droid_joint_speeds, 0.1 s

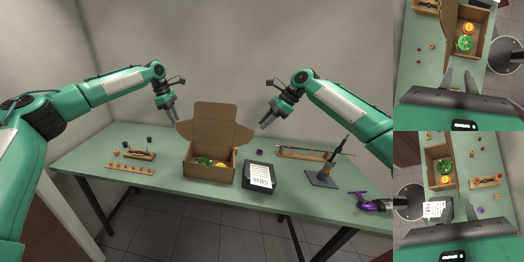R joints 91 29 -69 62 105 -92 -52, 735 -143 236, 1 48 -88, 100 -1 1, 30. L joints 106 37 -94 70 117 -89 -56, 701 229 236, 0 -34 -94, -100 1 0, 30. Torso joints 514. Base. Camera 135 29 531, 85 16 -51, 19 -98 1

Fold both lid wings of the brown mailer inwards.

[0.00, 0.00, 0.00, 0.00, 0.00, 0.00, 0.00, 0.73, -0.07, -0.24, 0.04, -0.65, -0.05, -0.16, -0.37, 0.75, 0.000, 0.000, 0.000, 0.00]
